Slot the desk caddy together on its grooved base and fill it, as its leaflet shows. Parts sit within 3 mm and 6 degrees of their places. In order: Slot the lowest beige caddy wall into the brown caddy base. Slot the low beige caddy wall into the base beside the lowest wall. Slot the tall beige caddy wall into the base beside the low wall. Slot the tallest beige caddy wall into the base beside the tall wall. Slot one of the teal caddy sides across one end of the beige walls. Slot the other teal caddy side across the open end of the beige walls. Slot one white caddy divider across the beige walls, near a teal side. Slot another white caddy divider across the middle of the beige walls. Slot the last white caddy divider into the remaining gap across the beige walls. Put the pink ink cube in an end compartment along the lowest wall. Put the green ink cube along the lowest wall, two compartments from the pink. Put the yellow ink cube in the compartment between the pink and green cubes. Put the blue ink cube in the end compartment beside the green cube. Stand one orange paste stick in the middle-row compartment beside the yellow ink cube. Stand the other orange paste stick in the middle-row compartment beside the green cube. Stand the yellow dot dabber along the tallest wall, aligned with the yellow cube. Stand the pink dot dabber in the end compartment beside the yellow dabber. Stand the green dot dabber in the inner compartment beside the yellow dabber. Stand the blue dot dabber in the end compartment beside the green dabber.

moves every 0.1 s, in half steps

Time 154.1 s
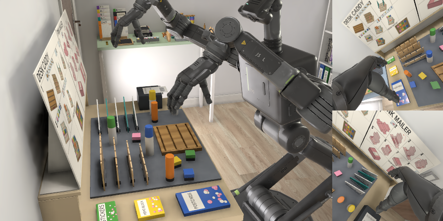C526 R460588585500600500406500466096t515488623i521606624m504606625r487607622l472604602e514585649 L515602464500600500594500534096t515512623i521394624m504394625r487393622l472396602e595592432

R502498501 L502498501
R502500501 L502500501
Re501496503 Le504498502
R502500501 L502500501e509490500
Re508484508 L502498501e513482501
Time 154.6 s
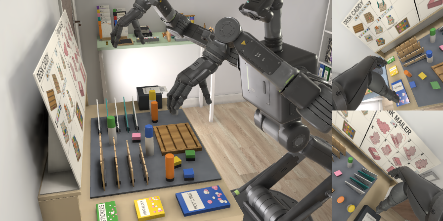C526 R460588584500600500406500466096t515488623i521606624m504606625r487607622l472604602e514584650 L515601464500600500594500534096t515512623i521394624m504394625r487393622l472396602e595591432

R502502501e509482510 Le513482499
Re512474512 Le515476500
Re510476511 Le515474500
Re510478511 Le515474500
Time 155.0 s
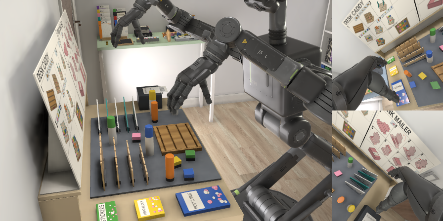C526 R460588584500600500406500466096t515488623i521606624m504606625r487607622l472604602e516579652 L515602464500600500594500534096t515512623i521394624m504394625r487393622l472396602e598587432

Re510476511 Le514474502
R502500501e510474511 Le515472500
Re512470512 L502496501e517468501
R504498502e510472511 Le514470502
